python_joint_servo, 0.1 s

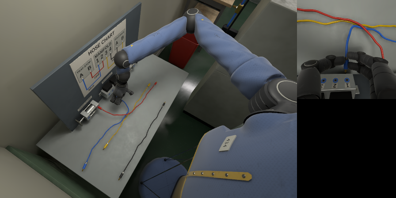R joints 80 44 -101 108 -69 -13 62, 694 -206 74, 5 8 -100, 0 100 8, 4, tips 0 -15 158, 15 9 160, -15 14 160. Torso joints 878. Base. Camera 383 207 1011, 13 -49 -86, -86 -49 15
arm.servo_j([1.391, 0.771, -1.766, 1.882, -1.203, -0.233, 1.074])
arm.gripper.move(0.004)
arm.move_thumb(0.000, -0.015, 0.158)
arm.move_index(0.015, 0.009, 0.160)
arm.move_middle(-0.015, 0.014, 0.160)
torso.move(0.878)
base.move(0.000, 0.000, 0.000)

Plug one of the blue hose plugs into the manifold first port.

arm.servo_j([1.390, 0.735, -1.753, 1.797, -1.216, -0.156, 1.034])
arm.gripper.move(0.000)
arm.move_thumb(0.000, 0.001, 0.148)
arm.move_index(0.015, -0.006, 0.151)
arm.move_middle(-0.015, 0.000, 0.153)
